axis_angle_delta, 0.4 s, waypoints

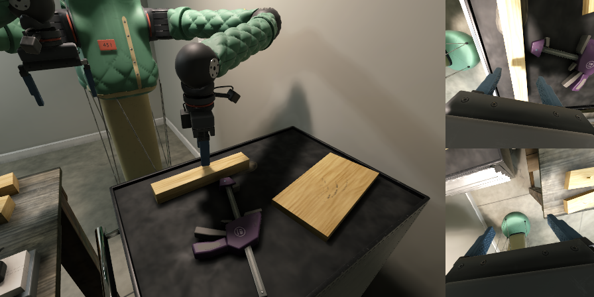R 605 -213 218, 0 0 -100, 0 -100 0, 110. L 864 44 101, 0 0 -100, 94 -33 0, 74. Camera 1290 -151 412, -72 43 -54, 51 86 -1

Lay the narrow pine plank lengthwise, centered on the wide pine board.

right position: 0.0 0.0 0.0; rotation: -0.58 -0.81 0.05 0.1
left position: -0.6 0.4 -3.3; rotation: -0.01 0.00 1.00 19.2
